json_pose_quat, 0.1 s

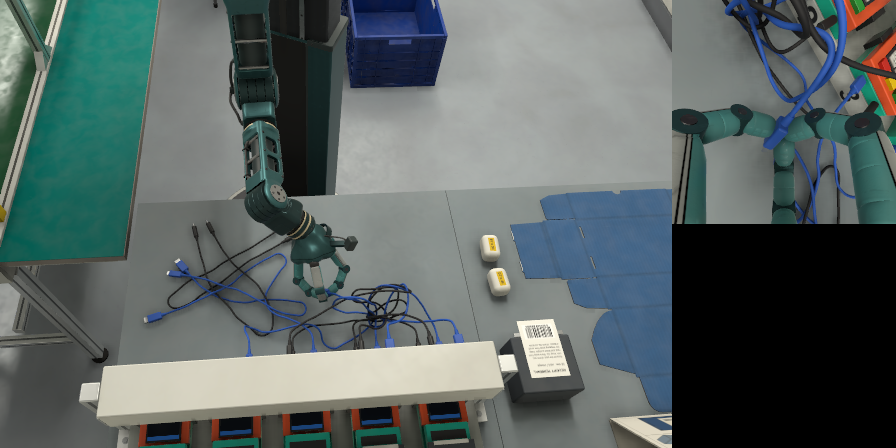R 405 287 53, 54 46 -71, 77 -62 18, 6, tips 0 -17 137, 7 4 136, -8 4 136. Base. Camera 838 427 1086, -50 -15 -85, -35 94 4
{"arm": {"position": [0.405, 0.287, 0.053], "rotation": [0.084, -0.819, -0.430, -0.371], "gripper": 0.006, "thumb": [0.000, -0.017, 0.137], "index": [0.007, 0.004, 0.136], "middle": [-0.008, 0.004, 0.136]}, "base": [0.000, 0.000, 0.000]}

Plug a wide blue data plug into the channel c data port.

{"arm": {"position": [0.393, 0.283, 0.045], "rotation": [0.060, -0.857, -0.406, -0.312], "gripper": 0.000, "thumb": [0.000, -0.006, 0.130], "index": [-0.004, -0.002, 0.127], "middle": [0.004, -0.002, 0.127]}}
